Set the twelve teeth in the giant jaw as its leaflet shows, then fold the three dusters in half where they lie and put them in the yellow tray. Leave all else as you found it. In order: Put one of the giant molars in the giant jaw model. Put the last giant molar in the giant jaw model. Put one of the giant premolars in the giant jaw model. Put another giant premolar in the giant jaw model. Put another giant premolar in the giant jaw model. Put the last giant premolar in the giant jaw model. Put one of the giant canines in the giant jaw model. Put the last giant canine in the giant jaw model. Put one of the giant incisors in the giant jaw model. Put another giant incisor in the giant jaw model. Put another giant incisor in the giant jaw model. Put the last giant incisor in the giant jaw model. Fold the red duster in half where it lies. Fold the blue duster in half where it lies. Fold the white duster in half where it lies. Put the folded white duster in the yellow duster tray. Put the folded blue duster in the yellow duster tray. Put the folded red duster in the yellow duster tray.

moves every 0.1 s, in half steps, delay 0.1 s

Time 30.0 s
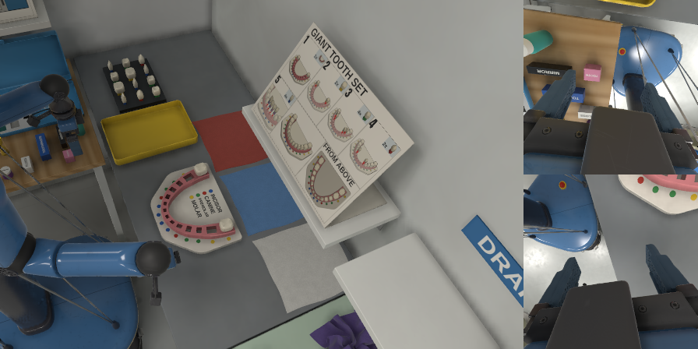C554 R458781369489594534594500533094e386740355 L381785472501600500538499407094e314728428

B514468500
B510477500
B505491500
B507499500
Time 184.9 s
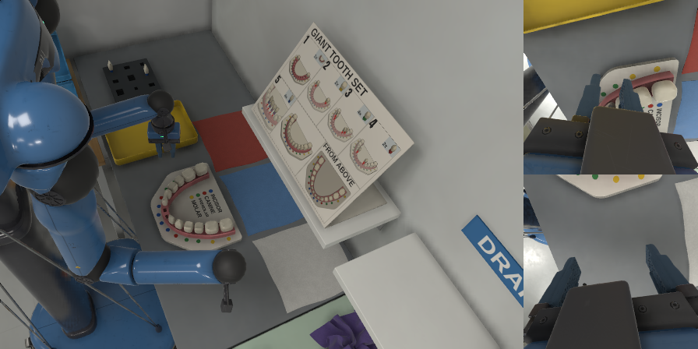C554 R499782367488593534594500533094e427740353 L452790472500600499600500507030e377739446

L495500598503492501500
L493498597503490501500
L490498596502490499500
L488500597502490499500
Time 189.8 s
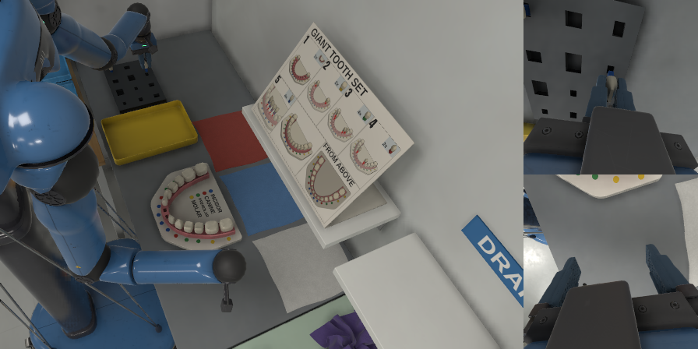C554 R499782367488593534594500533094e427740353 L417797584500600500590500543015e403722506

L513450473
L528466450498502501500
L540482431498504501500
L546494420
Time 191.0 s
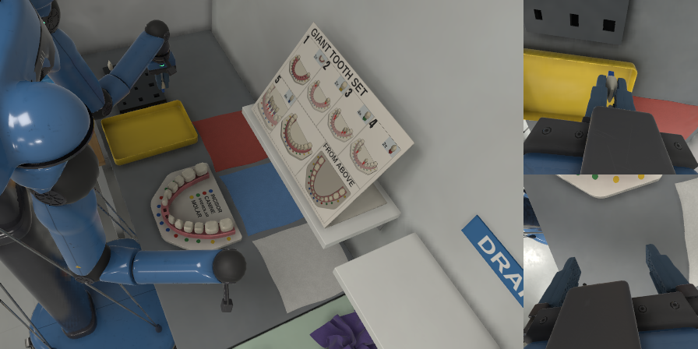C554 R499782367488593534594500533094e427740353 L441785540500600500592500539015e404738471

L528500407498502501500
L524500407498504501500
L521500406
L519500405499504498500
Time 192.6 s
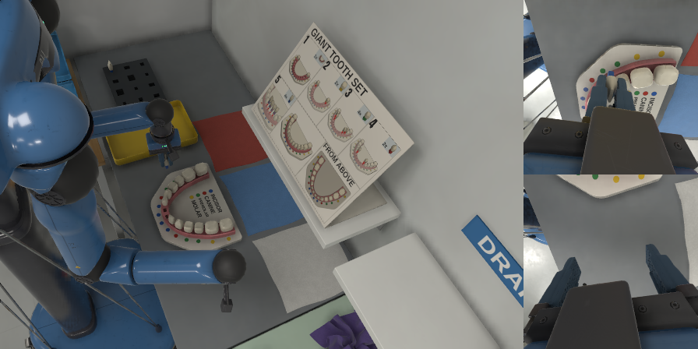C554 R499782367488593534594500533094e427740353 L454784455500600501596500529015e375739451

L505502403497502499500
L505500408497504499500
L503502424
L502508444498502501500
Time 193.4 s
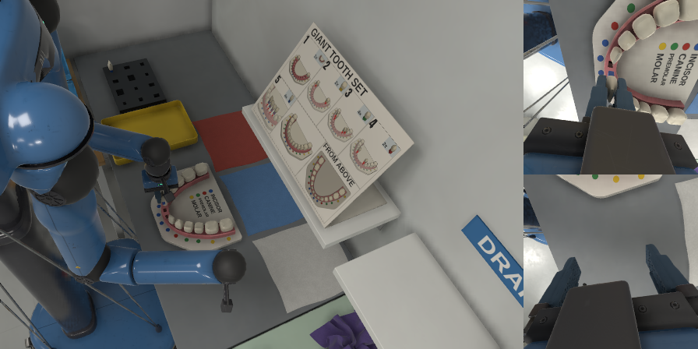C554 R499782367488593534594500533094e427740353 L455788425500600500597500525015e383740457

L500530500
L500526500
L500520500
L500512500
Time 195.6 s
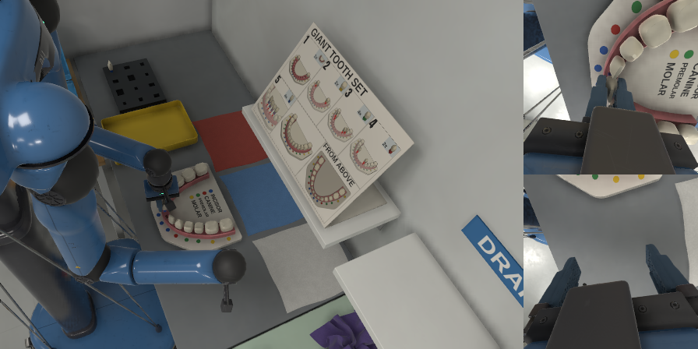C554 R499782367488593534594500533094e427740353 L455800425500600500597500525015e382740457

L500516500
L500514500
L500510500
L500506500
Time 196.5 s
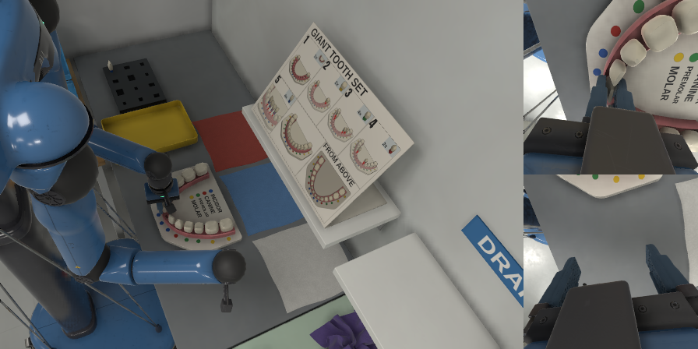C554 R499782367488593534594500533094e427740353 L455803425500600500597500525015e382740457

hold
L500502500
hold
hold
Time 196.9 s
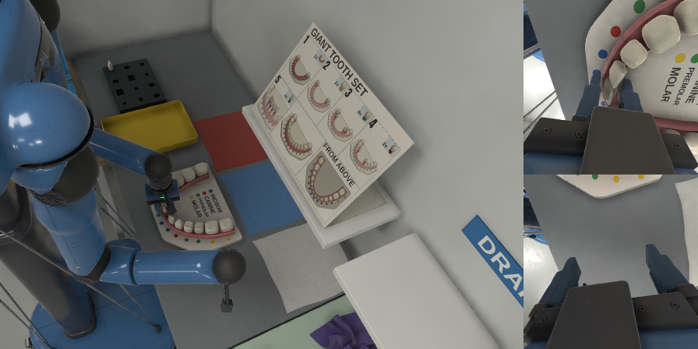C554 R499782367488593534594500533094e427740353 L455804425500600500597500525030e382740457

hold
hold
L500490500
L500476500
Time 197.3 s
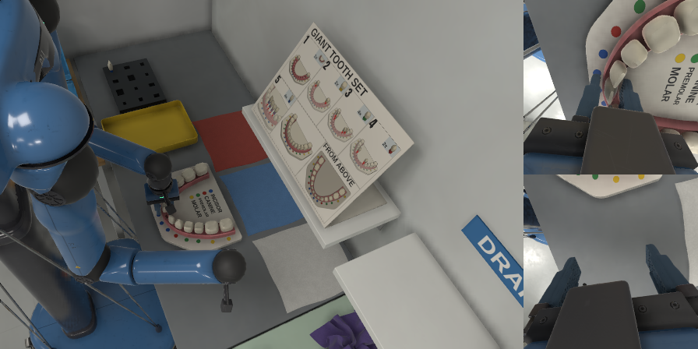C554 R499782367488593534594500533094e427740353 L455804425500600500597500525030e382740457

L500458500
L499446503
L495450521
L491462544
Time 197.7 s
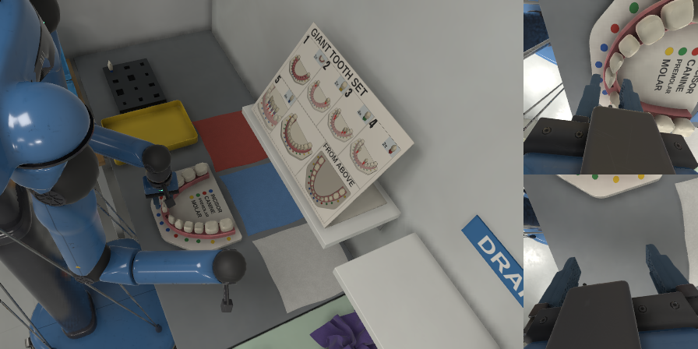C554 R499782367488593534594500533094e427740353 L455794426501600500597499525030e382740457

L486480568500498500500
L484494586500496500500
L482500593501496502500
L481500593
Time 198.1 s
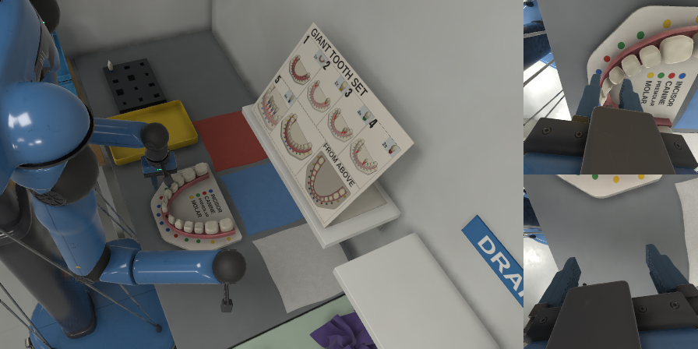C554 R499782367488593534594500533094e427740353 L452790442500600499596500527030e374738456

L482498593502498499500
L482500593502496499500
L481500595
L481500595503498501500
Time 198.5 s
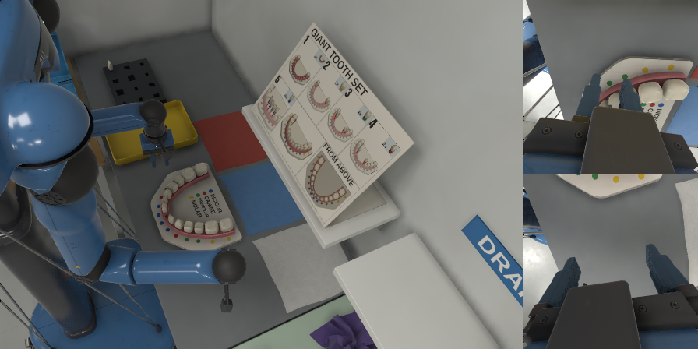C554 R499782367488593534594500533094e427740353 L447790463500600499596500529030e369737448

L484500596503496501500
L484500596
L483498595502498499500
L481498593502496499500
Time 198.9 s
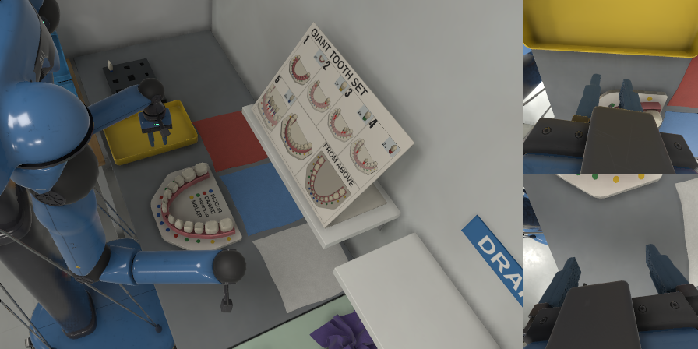C554 R499782367488593534594500533094e427740353 L443790484500600499595500531030e375738441

L479500594
L479500594503498501500
L477500595501496502500
L474500594501496502500
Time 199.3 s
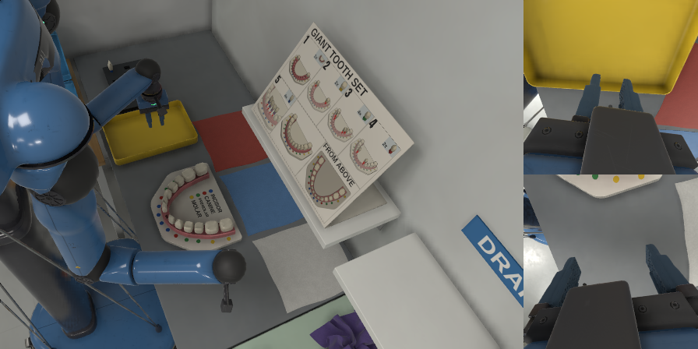C554 R499782367488593534594500533094e427740353 L438789504501600499594500533030e386740443

L470498593
L467498592503498501500
L465498591503496501500
L461500588
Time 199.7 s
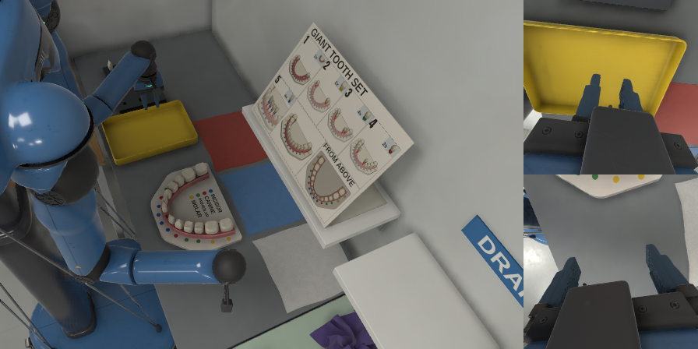C554 R499782367488593534594500533094e427740353 L431789525500600499593500536030e394741453

L458500585500498500500
L454498585500496500500
L451498583
L448500580503498501500
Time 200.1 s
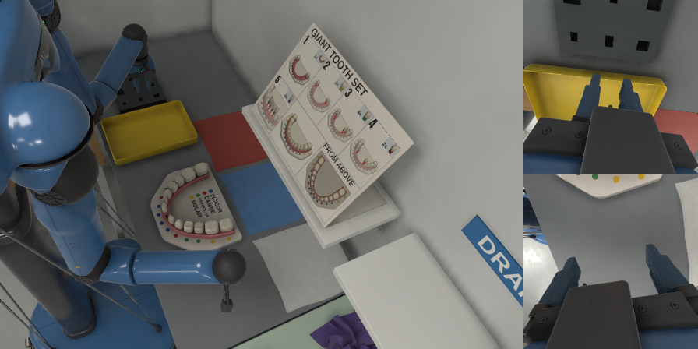C554 R499782367488593534594500533094e427740353 L421789543501600499593500538030e398739466

L442500576503496501500
L438498571
L434498568501498502500
L432500569501496502500
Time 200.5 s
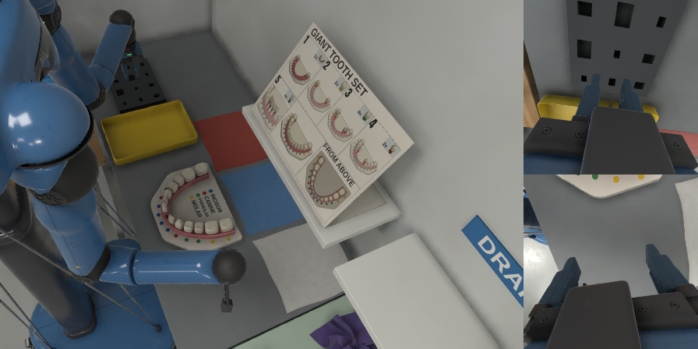C554 R499782367488593534594500533094e427740353 L408789560500600500592500540030e398736479

L434500567
L433500565502498499500
L433500565500498500500
L438500561501496502500
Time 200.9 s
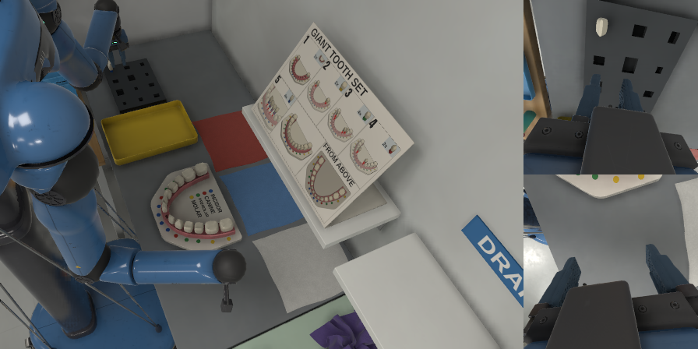C554 R499782367488593534594500533094e427740353 L392790575501600500591500542030e394731493

L451504549
L466512533
L481522518
L494532507
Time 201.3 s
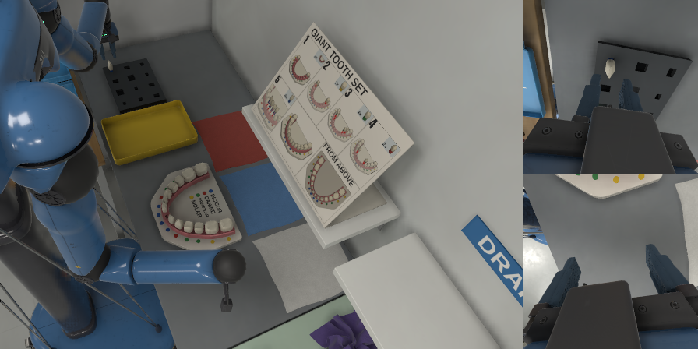C554 R499782367488593534594500533094e427740353 L382792584500600500590500543030e389723505

L500536500
L502536499
L500534500
L500532500
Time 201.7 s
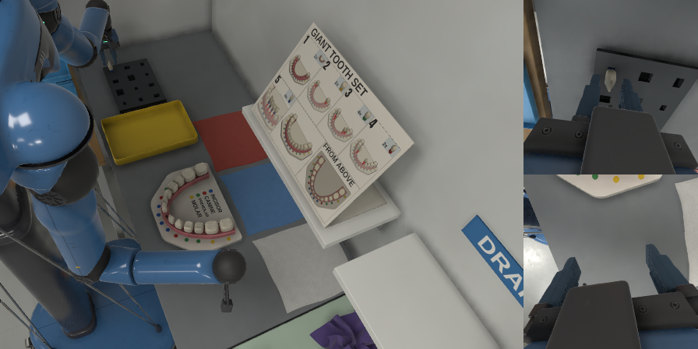C554 R499782367488593534594500533094e427740353 L382800585500600500590500543030e389722508

L500524500
L500516500
hold
hold
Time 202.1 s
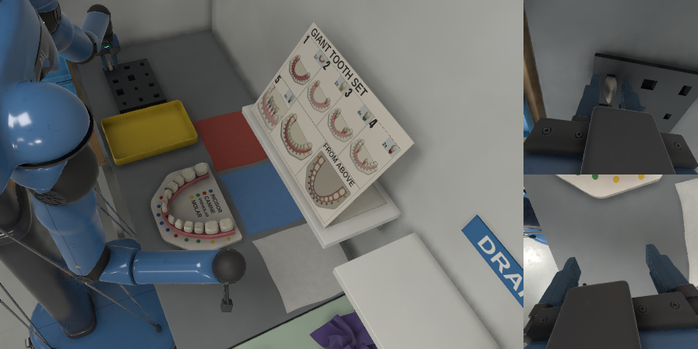C554 R499782367488593534594500533094e427740353 L382805585500600500590500543030e389720510

hold
hold
L500500500500500500496
hold
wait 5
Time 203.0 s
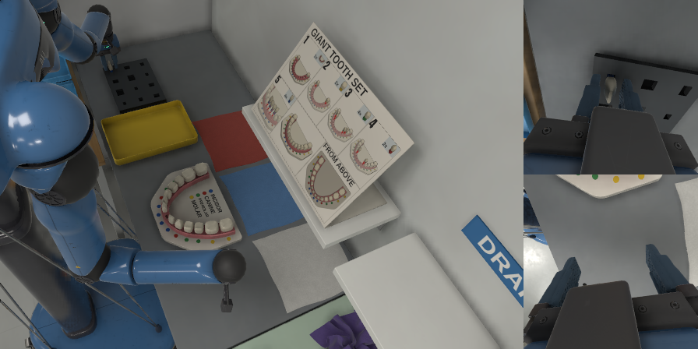C554 R499782367488593534594500533094e427740353 L382805585500600500590500543030e389720510

L500500500500500500496
hold
L500500500500500500496
hold
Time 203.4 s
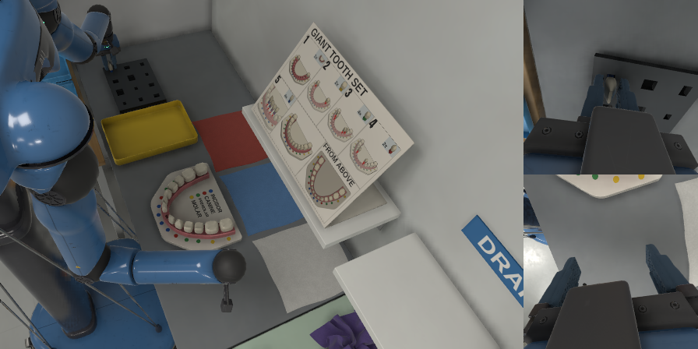C554 R499782367488593534594500533094e427740353 L382805585500600500590500543022e389720510

L500498500500500500496
hold
L499500498500500500496
hold
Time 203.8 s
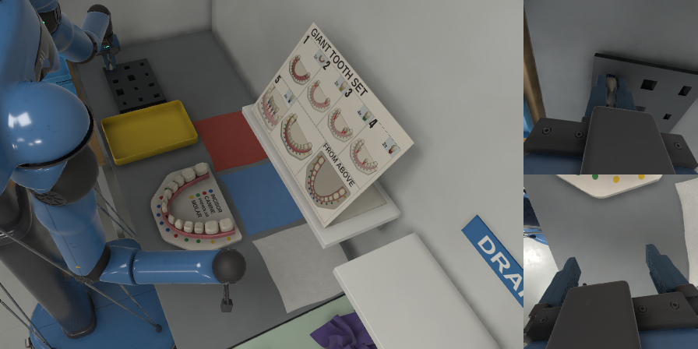C554 R499782367488593534594500533094e427740353 L382805585500600500590500543015e389720510

L500500500500500500496
hold
hold
L500490500
L500476500
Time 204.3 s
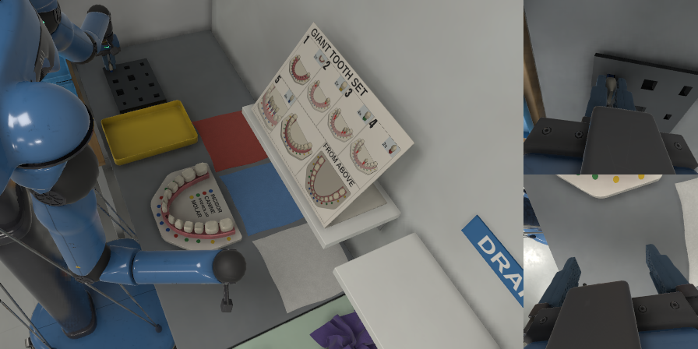C554 R499782367488593534594500533094e427740353 L382805585500600500590500543015e389720510

L499460498
L499446498
L501438497
L505438496
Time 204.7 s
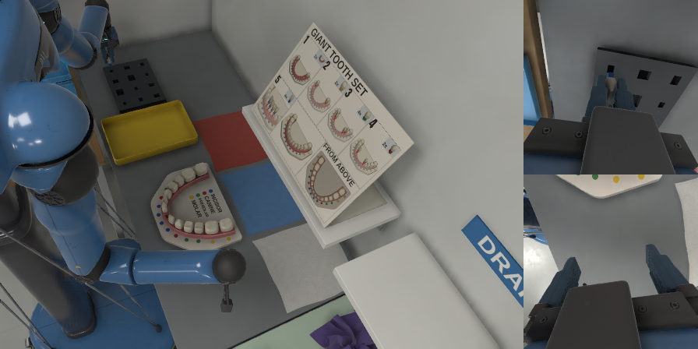C554 R499782367488593534594500533094e427740353 L382795585500600500590500543015e389722507

L521452481499498498500
L539466463
L556484446498498501500
L567496435498498501500
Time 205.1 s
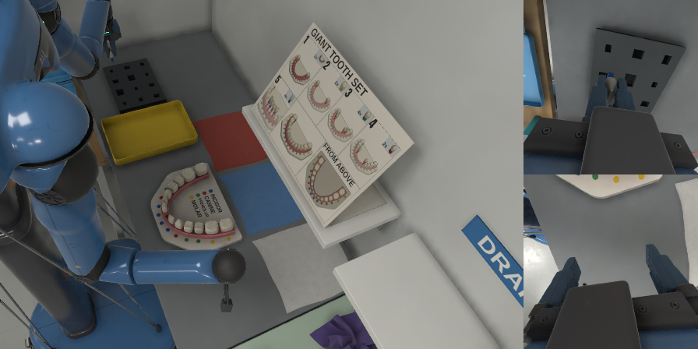C554 R499782367488593534594500533094e427740353 L388785579500600501590500544015e391727500

L570500432
L571498434499498498500
L571500434499496498500
L568500433
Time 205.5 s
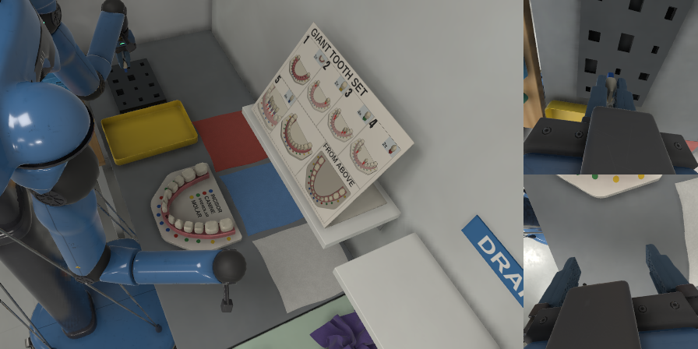C554 R499782367488593534594500533094e427740353 L404784565500600500589500545015e396734487

L568500431500498500500
L564500428
L561500425499498498500
L556500423497496499500
